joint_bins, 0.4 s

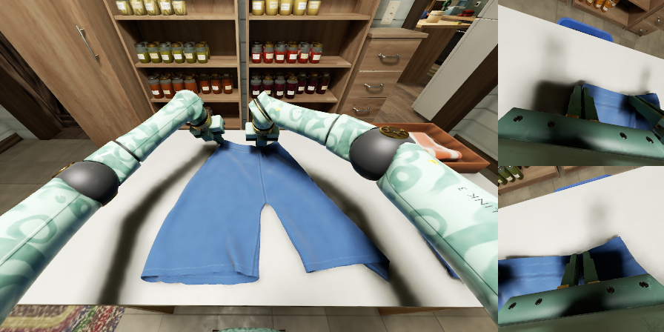R joints 97 3 -91 48 -135 83 26, 715 -46 18, 38 -1 -93, -2 -100 1, 10. L joints 82 17 -57 59 85 -86 -126, 729 114 34, 38 -28 -88, -11 -96 26, 3. Torso joints 218. Base. Head 0 46. Camera 200 0 432, 70 0 -72, 0 -100 0

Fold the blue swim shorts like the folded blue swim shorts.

128 126 129 125 129 128 127 11 128 128 128 128 128 128 128 0 128 128 128 128 128 128
